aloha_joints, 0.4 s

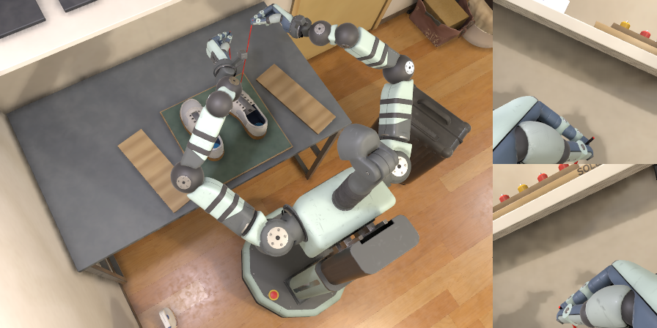R joints 115 38 103 88 46 11 12, 628 -54 1237, 34 90 -27, 94 -35 0, 0, tips 11 36 106, 14 43 105, 5 37 57, -9 35 50. L joints 105 31 122 91 64 32 15, 620 41 1236, 49 -83 -27, -86 -51 -1, 0, tips 11 -35 106, 14 -45 106, 5 -38 54, -8 -36 48. Torso joints 640. Base. Camera -35 455 2260, 26 -23 -94, -52 -85 6
[1.835, 0.535, 2.137, 1.591, 1.121, 0.563, 0.258, 0.00, 0.011, -0.035, 0.106, 0.014, -0.045, 0.106, 0.005, -0.038, 0.054, -0.008, -0.036, 0.048, 1.998, 0.669, 1.800, 1.539, 0.809, 0.193, 0.208, 0.00, 0.011, 0.036, 0.106, 0.014, 0.043, 0.105, 0.005, 0.037, 0.057, -0.009, 0.035, 0.050, 0.640, 0.000, 0.000, 0.000]

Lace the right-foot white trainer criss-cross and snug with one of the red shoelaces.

[1.859, 0.524, 2.138, 1.562, 1.133, 0.549, 0.255, 0.00, 0.013, -0.047, 0.102, 0.015, -0.034, 0.103, 0.005, -0.038, 0.054, -0.008, -0.036, 0.048, 2.023, 0.654, 1.802, 1.509, 0.826, 0.174, 0.210, 0.00, 0.012, 0.044, 0.103, 0.015, 0.036, 0.103, 0.005, 0.037, 0.056, -0.009, 0.035, 0.050, 0.640, 0.000, 0.000, 0.000]
